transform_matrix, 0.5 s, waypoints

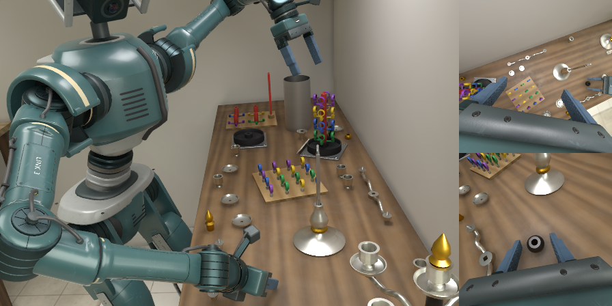R 421 -146 819, 13 73 -67, 99 -17 0, 57. L 437 261 1175, 41 -10 -91, -25 -97 0, 110. Base. Camera 686 -805 1439, -38 83 -41, 92 38 -10
right matrix: 0.117 0.985 0.126 0.421 0.663 -0.172 0.729 -0.146 0.739 -0.002 -0.673 0.819; gripper: 0.057
left matrix: 0.879 -0.249 0.408 0.437 -0.226 -0.969 -0.103 0.261 0.420 -0.001 -0.907 1.175; gripper: 0.110
base: 0.000 0.000 0.000

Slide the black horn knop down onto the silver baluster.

right matrix: 0.112 0.985 0.131 0.421 0.662 -0.172 0.729 -0.146 0.741 0.005 -0.672 0.819; gripper: 0.014
